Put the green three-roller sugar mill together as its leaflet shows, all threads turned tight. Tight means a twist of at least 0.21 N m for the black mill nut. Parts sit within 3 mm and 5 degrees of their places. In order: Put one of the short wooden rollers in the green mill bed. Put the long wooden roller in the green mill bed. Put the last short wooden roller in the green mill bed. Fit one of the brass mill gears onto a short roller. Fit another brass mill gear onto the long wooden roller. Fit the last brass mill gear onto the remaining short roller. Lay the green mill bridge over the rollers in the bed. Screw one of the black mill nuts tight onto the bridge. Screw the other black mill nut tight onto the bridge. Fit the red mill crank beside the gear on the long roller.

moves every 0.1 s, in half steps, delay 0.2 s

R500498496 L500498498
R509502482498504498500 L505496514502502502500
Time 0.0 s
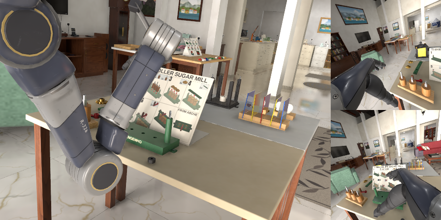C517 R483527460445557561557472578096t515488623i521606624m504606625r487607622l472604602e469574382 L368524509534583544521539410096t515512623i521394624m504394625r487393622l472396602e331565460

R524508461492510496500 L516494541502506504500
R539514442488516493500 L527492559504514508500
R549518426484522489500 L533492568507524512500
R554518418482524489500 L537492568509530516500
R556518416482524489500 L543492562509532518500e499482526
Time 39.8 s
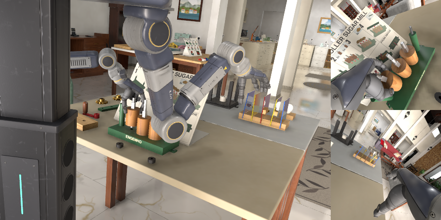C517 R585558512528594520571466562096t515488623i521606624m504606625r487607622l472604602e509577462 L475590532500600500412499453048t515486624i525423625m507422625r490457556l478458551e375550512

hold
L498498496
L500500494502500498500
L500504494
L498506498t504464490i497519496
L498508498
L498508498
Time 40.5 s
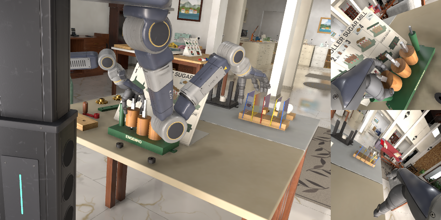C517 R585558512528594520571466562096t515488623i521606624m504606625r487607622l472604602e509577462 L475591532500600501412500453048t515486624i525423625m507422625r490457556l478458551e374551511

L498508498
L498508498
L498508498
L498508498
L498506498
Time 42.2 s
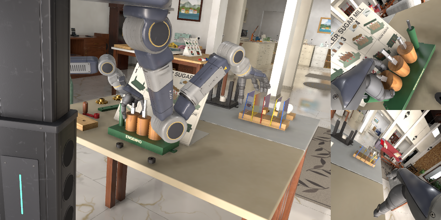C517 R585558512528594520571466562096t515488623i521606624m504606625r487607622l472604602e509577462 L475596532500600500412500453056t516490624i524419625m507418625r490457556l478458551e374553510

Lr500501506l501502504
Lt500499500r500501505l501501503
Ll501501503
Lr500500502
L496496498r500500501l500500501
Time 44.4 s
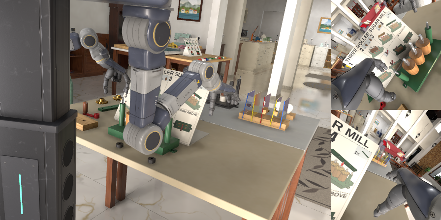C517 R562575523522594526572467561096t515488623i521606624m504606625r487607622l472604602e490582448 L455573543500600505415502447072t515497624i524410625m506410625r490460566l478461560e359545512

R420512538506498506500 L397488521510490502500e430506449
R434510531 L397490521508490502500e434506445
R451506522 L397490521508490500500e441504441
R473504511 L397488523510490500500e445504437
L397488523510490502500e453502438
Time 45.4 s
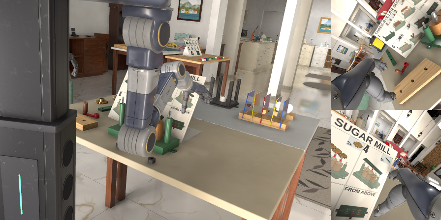C517 R537580535516594530573468561096t515488623i521606624m504606625r487607622l472604602e487582442 L394565558495597524429513431072t515497624i524410625m506410625r490460566l478461560e326547480

Ri500501500 L397492525508490500500e484498457
L399494525508492500500e488498463
L403496524506494500500e489496471
L419498518504496500500e493494484
L439500511502498500500e494496492
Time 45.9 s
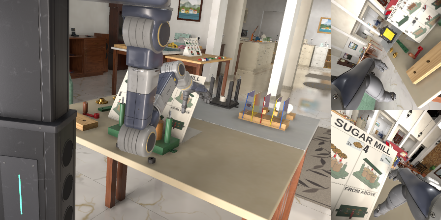C517 R537579535516594530573468561096t515488623i521606624m504606625r487607622l472604602e487582442 L365563566492594532435520427072t515497624i524410625m506410625r490460566l478461560e321547467

L468500505
hold
hold
L504498498
hold
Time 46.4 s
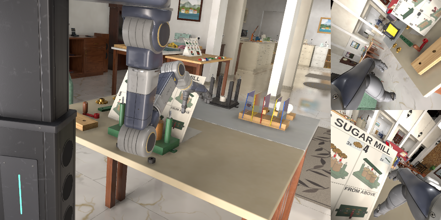C517 R537579535516594530573468561096t515488623i521606624m504606625r487607622l472604602e487582442 L353563569492594533436521426072t515497624i524410625m506410625r490460566l478461560e320546464

hold
R502500498
R504500498 L504498498
hold
R502500498 L504498496
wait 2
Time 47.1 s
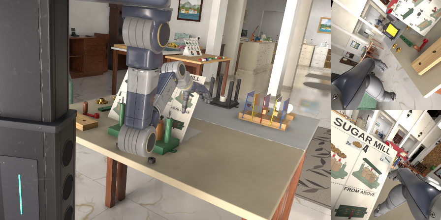C517 R537579536516594530573468561096t515488623i521606624m504606625r487607622l472604602e487582442 L354563569492594533436521426072t515497624i524410625m506410625r490460566l478461560e320546465

R500496498 L500496498
R500486498e500484500 L500484498e500484500
R502470498e500466500 L502468498e500468500
R502456498e502458502 L502456498e500458502
R500448498e504458508 L502448498e498454504
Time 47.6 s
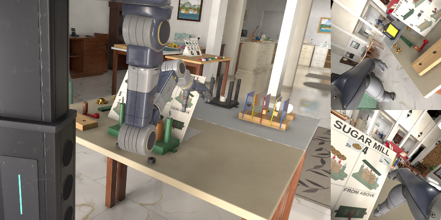C517 R537577536517594530573468561096t515488623i521606624m504606625r487607622l472604602e487581442 L354561569492594533436521426072t515497624i524410625m506410625r490460566l478461560e320545464

R500452498e504460506 L502450498e498456504
R500460498e502462502 L502456498e500460502
R502462496e500462500 L500460498e500462500
R502460498e500460500 L500462498e500462500
R502466498e498460498 L500464498e502462498
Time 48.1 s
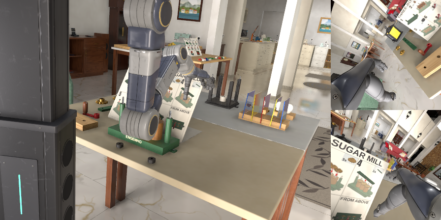C517 R537564536516594530573468561096t515488623i521606624m504606625r487607622l472604602e488570443 L354548569492594533436521426072t515497624i524410625m506410625r490460566l478461560e320533465

R502476498e496462492 L502474496e504470498
Le502486498
hold
hold
hold
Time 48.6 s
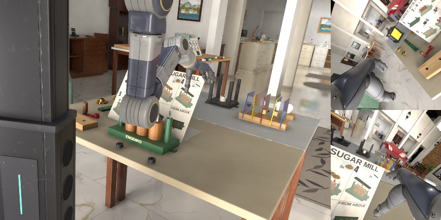C517 R537558535516594530573468561096t515488623i521606624m504606625r487607622l472604602e487560442 L354542569492594533436520426072t515497624i524410625m506410625r490460566l478461560e320525464

R500498498
B500500499
B501502494
B502506486
L500500500 B504509477
B506512468
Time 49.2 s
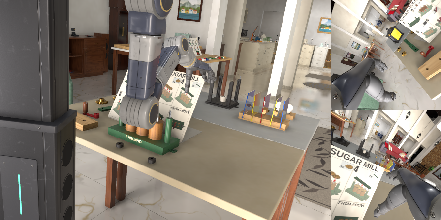C517 R538558535517594530573468560096t515488623i521606624m504606625r487607622l472604602e487561442 L355542569492594533436521426072t515497624i524410625m506410625r490460566l478461560e320525465

B507516460
B508519452
B509521445
B511523440
B512525435
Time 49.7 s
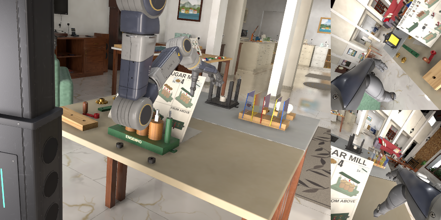C517 R544558524520594527581468550096t515488623i521606624m504606625r487607622l472604602e481561438 L368542583497594534426521436072t515497624i524410625m506410625r490460566l478461560e319525485

B513526430
B513527425
B514529423
B515530422
B515530421
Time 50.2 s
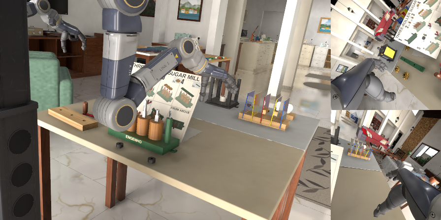C517 R552558501527594521591468527096t515488623i521606624m504606625r487607622l472604602e470561434 L397542604506594534412521457072t515497624i524410625m506410625r490460566l478461560e325525521

B514529421
B514529422
B514528425
B513527428
B512525433
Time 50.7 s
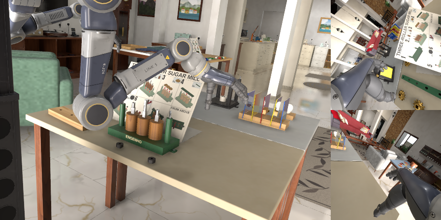C517 R554558472532594512595468498096t515488623i521606624m504606625r487607622l472604602e455561434 L437542617516594530403521486072t515497624i524410625m506410625r490460566l478461560e343525560

B511523438
B510521444
B509519450
B507516457
B505513465
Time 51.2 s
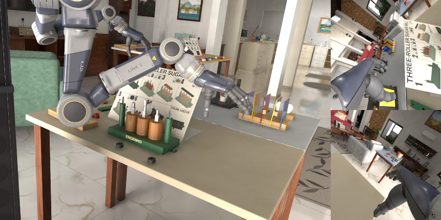C517 R548558449534594503591468474096t515488623i521606624m504606625r487607622l472604602e443561436 L472542618523594525403520511072t515497624i524410625m506410625r490460566l478461560e367525587

B504510474
B503507483
B502504492
hold
hold
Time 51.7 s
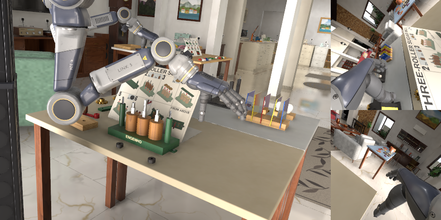C517 R544558438534594499587468463096t515488623i521606624m504606625r487607622l472604602e437561439 L489542616526594522405520523072t515497624i524410625m506410625r490460566l478461560e381525598

hold
hold
hold
hold
Le510516492
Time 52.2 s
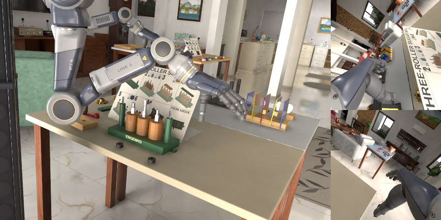C517 R544558438534594499587468463096t515488623i521606624m504606625r487607622l472604602e437561439 L490542616526594522405521523072t515497624i524410625m506410625r490460566l478461560e381525598

Le525540479
Le535552470
Le540550468
Le542544468
L498498498e542540468
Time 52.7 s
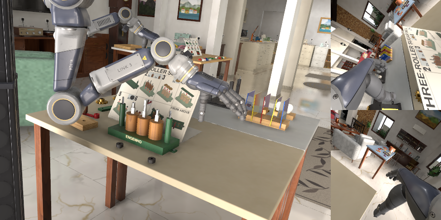C517 R544558438534594499587468463096t515488623i521606624m504606625r487607622l472604602e437561439 L490542616526594522405521523072t515497624i524410625m506410625r490460566l478461560e386532594

Le544536468
Le544530468
Le539524470
hold
hold
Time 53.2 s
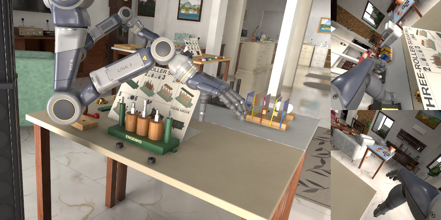C517 R544558438534594499587468463096t515488623i521606624m504606625r487607622l472604602e437561439 L490542616526594522405521523072t515497624i524410625m506410625r490460566l478461560e397543585

hold
L495524518t500496500i500504500m500504500
L492552536t500491500i499505500l501500499
L490572546500500504500t500497500i500503500m500503500l501500500
L488586549t500490500i500506500m500505499r500500499l500500499
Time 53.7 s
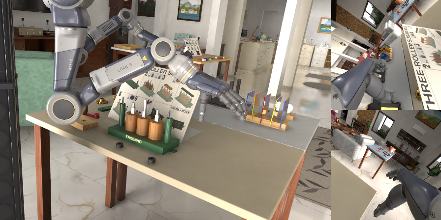C517 R544558438534594499587468463096t515488623i521606624m504606625r487607622l472604602e437561439 L489544617526594522405520523071t515497624i524411625m506410625r490460566l478461560e399545582

L490594550502500504500t500502500i500499500m500501500r500500501l500500501
L494594546504500504500t500502500i500499500
L500594544504500504500r500500501
L506596542500500504500m500499500
L515594533492502510500
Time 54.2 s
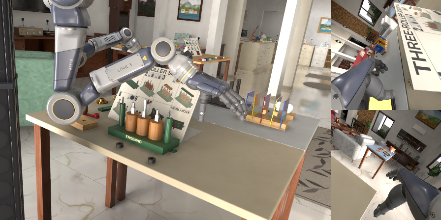C517 R544558438534594499587468463096t515488623i521606624m504606625r487607622l472604602e437561439 L487571632522595523404516523062t515492624i524414625m506414625r490460566l479461560e399548579

L521592517481500517500l500500499
L526584495477500521500
L529576475475500523500
L526558463481500519500
L518538459489500512500
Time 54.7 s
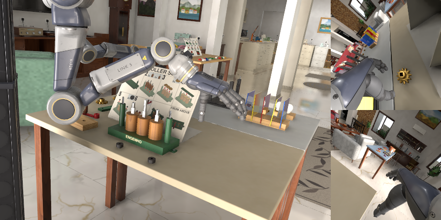C517 R544558438534594499587468463096t515488623i521606624m504606625r487607622l472604602e437561439 L492597637508599508403506523064t515493624i524414625m506414625r490460566l479461559e409541586

L507518472
L500504490498498502500
hold
hold
L498516498t500496500i500505500m500504500
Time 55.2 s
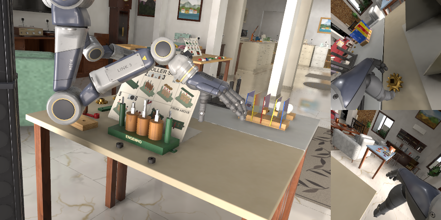C517 R544558438534594499587468463096t515488623i521606624m504606625r487607622l472604602e437561439 L496605630500600500402500522064t515493624i524414625m506414625r490460566l478461559e417538586

L498530496t500495500m500505500
L498532496500502500500i500506500m500505500
L500528496t500496500i500505500m500505500
L498516498t500496500i500505500m500505500
Lt500496500i500505500m500505500
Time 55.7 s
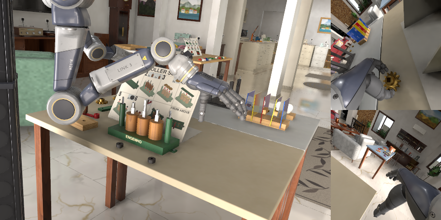C517 R544558438534594499587468463096t515488623i521606624m504606625r487607622l472604602e437561439 L496610630500600500403500523055t515489624i524419625m506418625r490460566l478461559e420537586

Lt500496500i500505500m500505500
Lt500496500i500505500m500505500
Lt500496500i500505500m500505500
Lt500499500i500499500m500501500
Lt500493499i500502500m500503499r500500498
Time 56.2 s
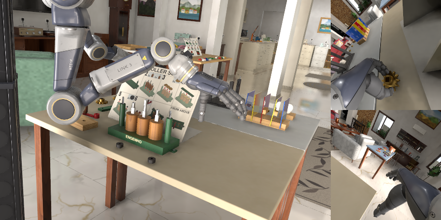C517 R544558438534594499587468463096t515488623i521606624m504606625r487607622l472604602e437561439 L496612630500600500403500523041t515483625i524427625m506426625r490460566l478461559e421537586

Lt500493499r500500497l500499498
Lt500492499m500503499r500500497l501500497
Lt500491498i499506499m500506499r500500497l501500497
Lt500491498i499507499m500506499r500500497l501500498
Lt501490498i499507499m500506499l500499498
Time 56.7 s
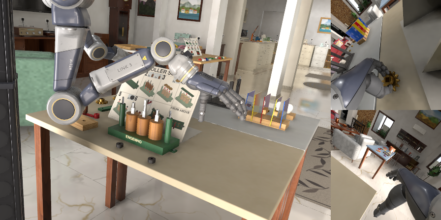C517 R544558438534594499587468463096t515488623i521606624m504606625r487607622l472604602e437561439 L496612630500600500403500523030t516475624i524430625m506430624r490460564l479461557e421537586

Lt501490498i500507499m500505499r500499498
Lt501489498i500507499m500505499r500499498l500499498
Lt501487497i499509498m500506499
Lt502485496i499510497m500506498r500499498
Lt502484495i498511497m500507498l500500499
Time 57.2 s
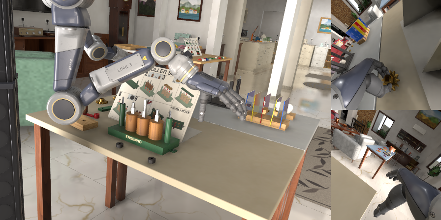C517 R544558438534594499587468463096t515488623i521606624m504606625r487607622l472604602e437561439 L496612630500600500403500523022t515471623i524434625m506436624r490459560l479459554e421537586

Lt502483495r500499498l500499498
Lr500499498
Ll500499498
hold
Li499511497r499499499
hold
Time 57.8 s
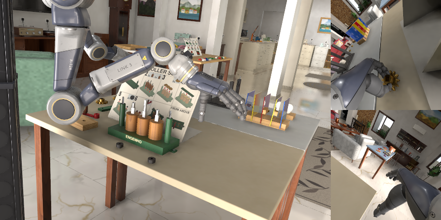C517 R544558438534594499587468463096t515488623i521606624m504606625r487607622l472604602e437561439 L496612630500600500403500523021t515471623i524434625m506437624r490458557l478458551e421537586

hold
hold
hold
hold
hold
hold
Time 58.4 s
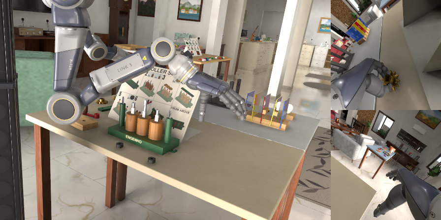C517 R544558438534594499587468463096t515488623i521606624m504606625r487607622l472604602e437561439 L496612630500600500403500523021t515471623i524435625m506437624r490457556l478458551e421537586

L492474508t503482495
L481446517
L473420527t504480493i498513496m499508497e459498518
L469406529t504477492i497514496m499509496e463490522
L471398523t504475491i497516495m499510496e469488521
L477396513e475486517
